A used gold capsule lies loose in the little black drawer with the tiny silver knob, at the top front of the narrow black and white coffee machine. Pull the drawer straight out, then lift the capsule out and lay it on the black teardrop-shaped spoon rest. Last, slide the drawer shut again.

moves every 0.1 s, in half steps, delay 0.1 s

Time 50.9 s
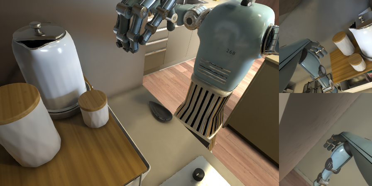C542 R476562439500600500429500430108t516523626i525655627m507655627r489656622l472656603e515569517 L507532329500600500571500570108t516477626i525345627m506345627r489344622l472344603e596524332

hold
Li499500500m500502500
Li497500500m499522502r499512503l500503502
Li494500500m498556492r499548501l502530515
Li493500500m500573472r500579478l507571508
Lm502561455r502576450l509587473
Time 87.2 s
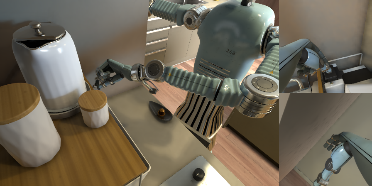C542 R476562439500600500429500430108t516523626i525655627m507655627r489656622l472656603e515569517 L464606375428550452556500417000t518422627i519401628m506431581r491437571l479439562e583573332

L491500492
L492500494i500501499
hold
L497498495499500502500i500499500
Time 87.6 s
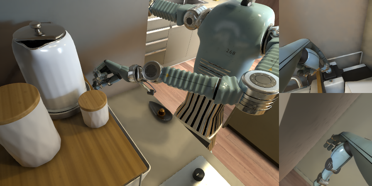C542 R476562439500600500429500430108t516523626i525655627m507655627r489656622l472656603e515569517 L463606374428550452556500417000t517422627i519402627m506431581r491437571l479439562e582571333

L498498496i499499501
R500500500
L501498498
L516494509
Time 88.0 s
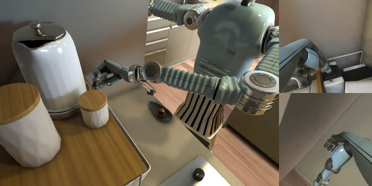C542 R476562439500600500429500430108t516523626i525655627m507655627r489656622l472656603e515569517 L463606374428550452556500417000t517422627i519401627m506431581r491437571l479439562e582572333

L537490521t499502500i498493501
L562478526t499510502i499483500m499500500
R503498500 L580464523t499512501i500483499
L584460518t500511500
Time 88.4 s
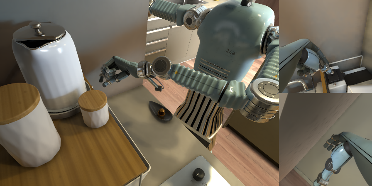C542 R476562439500600500429500430108t516523626i525655627m507655627r489656622l472656603e515569517 L473603378428550451556500417000t517427628i517390628m505431581r491437571l479439562e587575329

L579460514t500507500
L562468510t499507500
L543478508t499504499i499500500m501500500
L521490502t500499498
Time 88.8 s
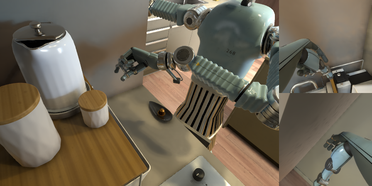C542 R476562439500600500429500430108t516523626i525655627m507655627r489656622l472656603e515569517 L488595381428549451556500417015t516439629i518383627m505431581r491437571l479439562e596575323

L507496501t500500499
hold
Li499500501m501500500
L504498501t500507500i499494500
L522492511t500513500i499488500
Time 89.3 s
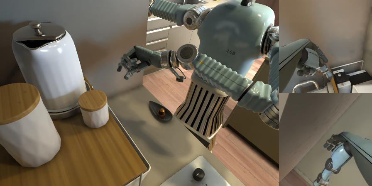C542 R476562439500600500429500430108t516523626i525655627m507655627r489656622l472656603e515569517 L489594381428550452556500417016t516439627i517383627m506431581r491437571l479439562e598574322

L543486523
L564478536t499508500i500493500m501500500
L575476542e515494492
L563478534
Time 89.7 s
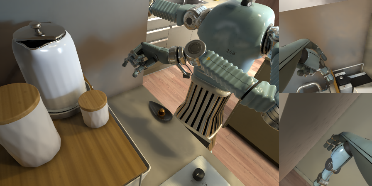C542 R476562439500600500429500430108t516523626i525655627m507655627r489656622l472656603e515569517 L500591387428550452556500417033t516451628i516371627m507431582r491437571l479439562e601574321

L543484523
L524494512
hold
hold
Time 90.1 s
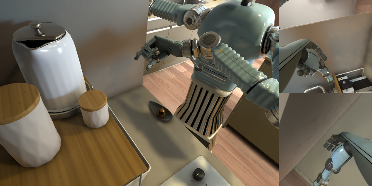C542 R476562439500600500429500430108t516523626i525655627m507655627r489656622l472656603e515569517 L508588392428550451556500417034t516451628i516370627m507431582r491437571l479439562e602573320

hold
hold
hold
hold
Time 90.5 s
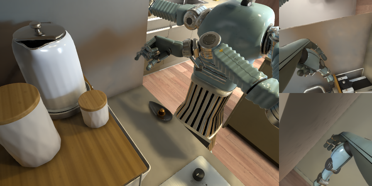C542 R476562439500600500429500430108t516523626i525655627m507655627r489656622l472656603e515569517 L508588392428550451556500417034t516451628i516370627m507431582r491437571l479439562e602573320

hold
hold
hold
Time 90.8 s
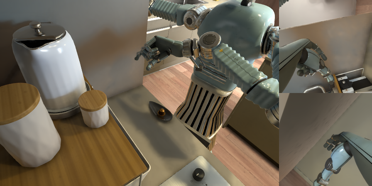C542 R476562439500600500429500430108t516523626i525655627m507655627r489656622l472656603e515569517 L508588392428550451556500417034t516451628i516370627m507431582r491437571l479439562e602573320

hold
hold
hold
hold
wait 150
done
